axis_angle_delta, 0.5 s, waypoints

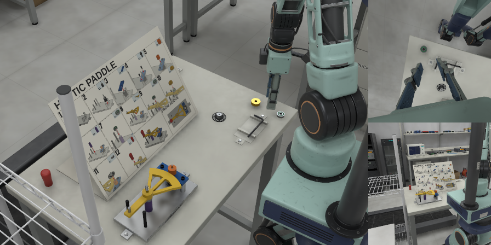R 249 -264 82, 0 1 -100, -43 90 0, 44. Base. Camera -88 796 1008, 38 -62 -69, -86 -52 0

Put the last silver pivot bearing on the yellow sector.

position: -3.1 -2.6 -3.0; rotation: -0.33 0.08 -0.94 1.6
base: 0.0 0.0 0.0
